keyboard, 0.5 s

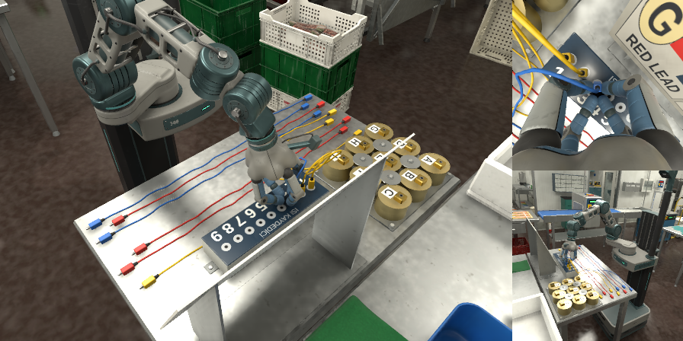R 58 652 572, 29 96 -5, -73 19 -66, 15, tips 0 -22 155, 20 0 155, 0 12 152, -12 0 152. Base. Camera 717, 0 71 71, 100 1 0

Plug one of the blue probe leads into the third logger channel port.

> a4 r27 s2 x1 thumb 0 1 -1
